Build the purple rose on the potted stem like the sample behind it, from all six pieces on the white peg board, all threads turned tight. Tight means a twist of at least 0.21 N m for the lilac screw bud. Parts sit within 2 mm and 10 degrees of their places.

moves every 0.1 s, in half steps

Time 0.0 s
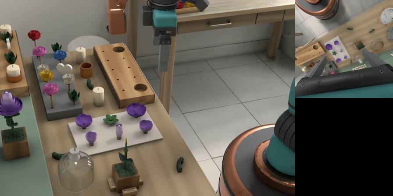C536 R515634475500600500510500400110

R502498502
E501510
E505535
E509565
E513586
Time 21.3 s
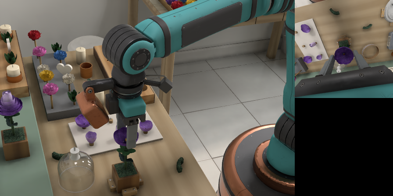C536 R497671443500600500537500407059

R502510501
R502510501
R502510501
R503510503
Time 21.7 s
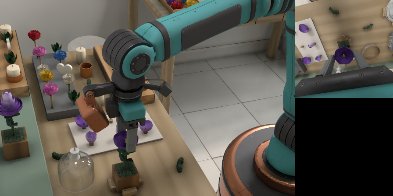C536 R497674443500600500537500407059

R503510503
R503510503
R501510503
R501508503
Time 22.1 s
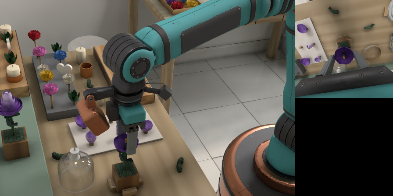C536 R497676443500600500537500407059

hold
hold
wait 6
R502496501500500500510
hold
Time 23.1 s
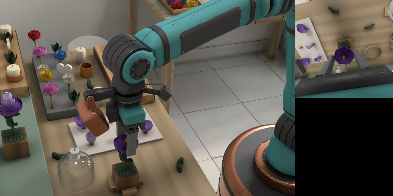C536 R497677443500600500537500407069

hold
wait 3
R500472506
R496450511
R483438532
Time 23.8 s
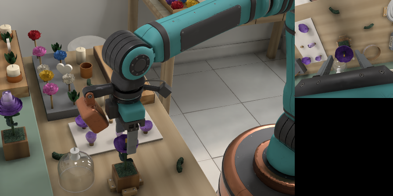C536 R497673444500600500537500407069

R471450553
R453472582
R442490600500500500497
R433504611
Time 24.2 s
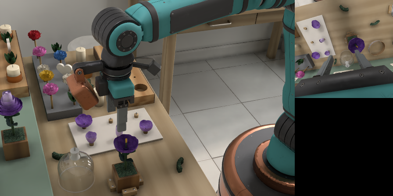C536 R489667456500600500536500407066

R432512613500500500497
R433520611
R435528610502500501497
R438542604
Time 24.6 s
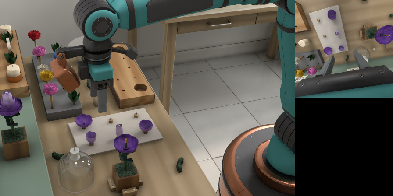C536 R477670476500600499536499407060

R442556598
R450578584
R461590566
R477584543
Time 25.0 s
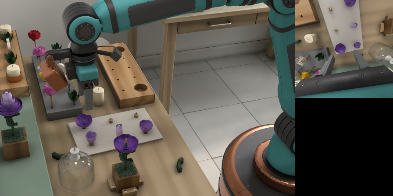C536 R467683491500600500536500407060

R489566522
R497538507
R501516503
hold
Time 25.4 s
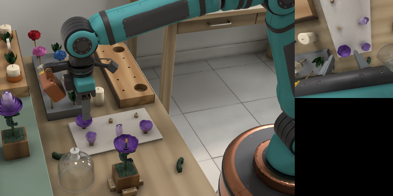C536 R465693494500600500536500407060

hold
hold
R502510501
R502522501
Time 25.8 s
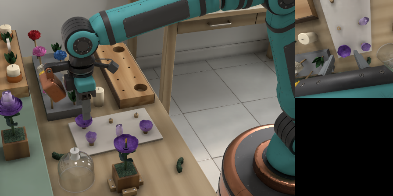C536 R465693494500600500536500407060

R502530501
R502530501
R502522501
R502516501
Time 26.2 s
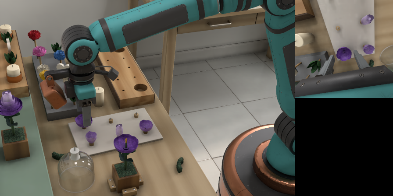C536 R465699494500600500536500407060

hold
hold
R502498501
R502498501498500499497
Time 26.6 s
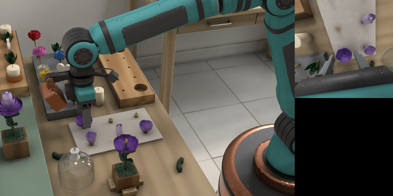C536 R466700494500600500536500407060

hold
R501498503500500500497
hold
R501496503499500502497
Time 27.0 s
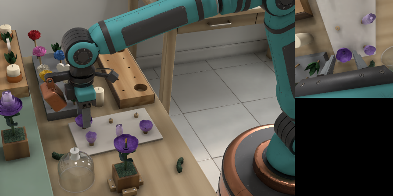C536 R466700494500600500536500407054

R502496501
R502496501500500500497
hold
hold
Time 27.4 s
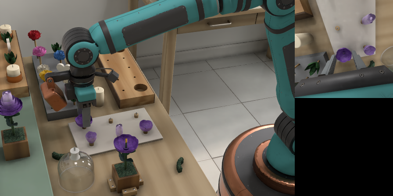C536 R465700494500600500536500407049

hold
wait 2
R502472501
R504442500
R509406493
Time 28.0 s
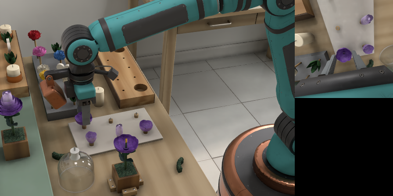C536 R466696494500600500536500407049

R516388481
R526384461
R537392444
R549408425
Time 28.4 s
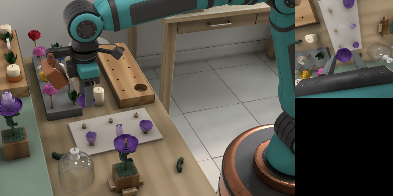C536 R470677488500600500537500407049

R558424413
R564442403
R566456397
R569470394
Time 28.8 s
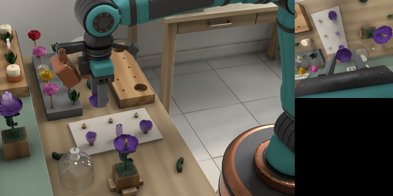C536 R480665471500600501536501407049

R570478392
R570488392
R568494398
R555506419
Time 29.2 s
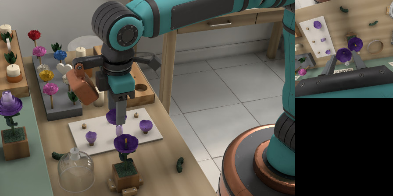C536 R492663451500600501536501407049

R539514444
R519514473
hold
hold
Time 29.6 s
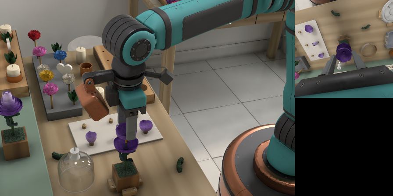C536 R497666443500600500537500407049

hold
hold
R502502501
R502506501
R502510501
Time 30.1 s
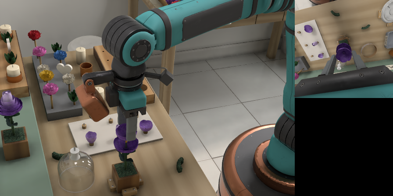C536 R497666443500600500536500407049

R503510503
R503510503
R501510503
R501510503
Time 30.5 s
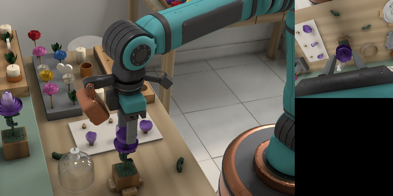C536 R497669443500600500536500407049

R501510503
R501510503
R501510503
R502512501
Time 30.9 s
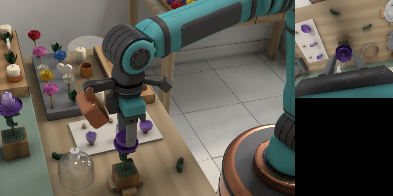C536 R497671443500600500536500407049

R504510501
R504510501
R501508503
R501506503
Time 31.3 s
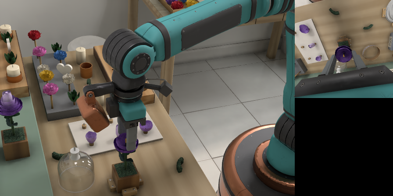C536 R497674443500600500536500407049

hold
R501496503
hold
hold
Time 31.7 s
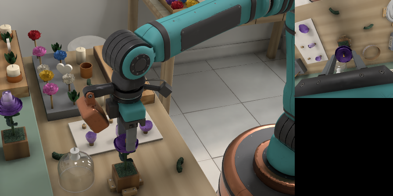C536 R497674443500600500536500407049

hold
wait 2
R504498501500500500510
hold
hold
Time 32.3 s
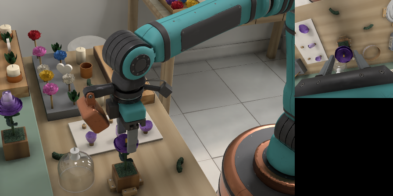C536 R497674443500600500536500407059

R501496503
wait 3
R504484512
R507470526
R518466559
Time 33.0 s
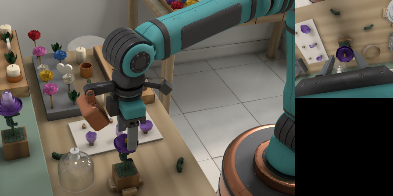C536 R498672445500600500537500407059

R525476589
R532492611
R531500618499500502497
R531512617499500502496
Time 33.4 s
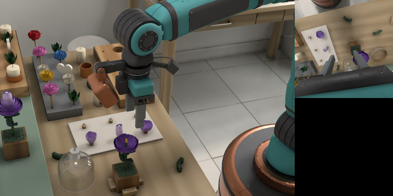C536 R502670462500600500536500407056

R531522618500500500497
R531538613
R528554603500500500497
R523574584
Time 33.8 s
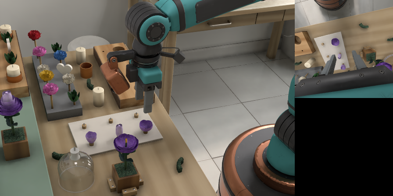C536 R507676482500600499536499407050

R518586563502500501500
R511582537
R506562517
R504534506
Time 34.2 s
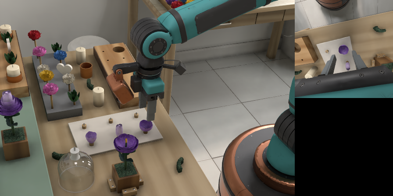C536 R510691491500600500536500407050

hold
hold
hold
R501508503
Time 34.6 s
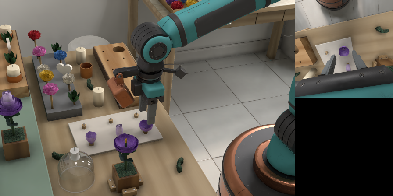C536 R510693491500600500536500407050

R499520502
R499530502
R500530500
R502524501
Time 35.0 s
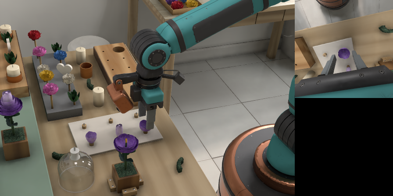C536 R510698491500600500536500407050

R502516501
R502508501
hold
hold
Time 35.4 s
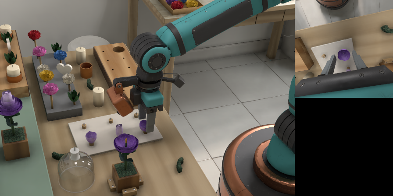C536 R510700491500600500536500407050

R501498503500500500497
R501498503500500500496
hold
R502496501500500500497
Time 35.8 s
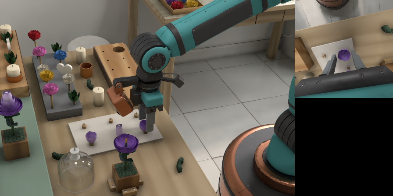C536 R510700491500600500536500407043

hold
R502496501500500500497
hold
R502498501500500500497
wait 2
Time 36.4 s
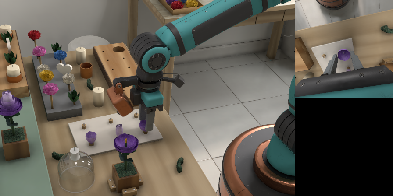C536 R510700491500600500536500407040

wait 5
R502500501
hold
hold
R502478501
R503452499
R500418494
R499398487
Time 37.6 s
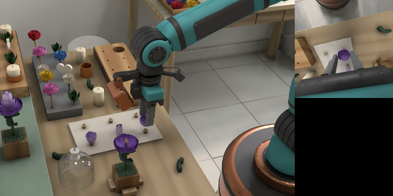C536 R510693491500600500536500407040

R494390472
R489392457
R484404438
R479418421
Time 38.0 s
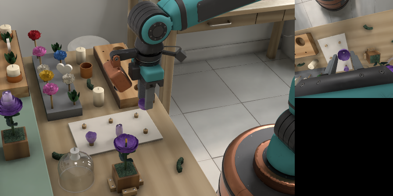C536 R508674483500600500536500407040

R477436405
R476450398
R473464393
R472476390
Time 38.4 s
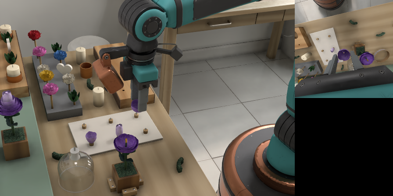C536 R503665465500600501536501407040

R472486390
R474496395
R482506420
R488516448497500501500
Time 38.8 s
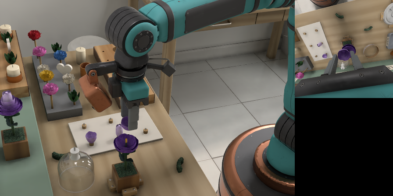C536 R498664447500600501536501407040

R496512477
hold
R502498501
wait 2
R502500501
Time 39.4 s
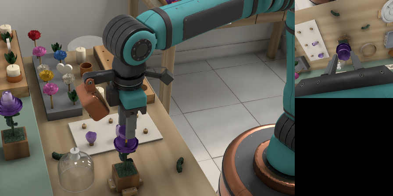C536 R497666443500600500537500407040

R501504503
R501508503
R501508503
R502508501
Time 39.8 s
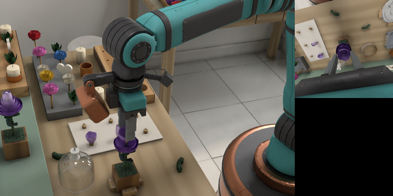C536 R497667443500600500537500407040

R502508501
R501508503
R501508503
R501508503
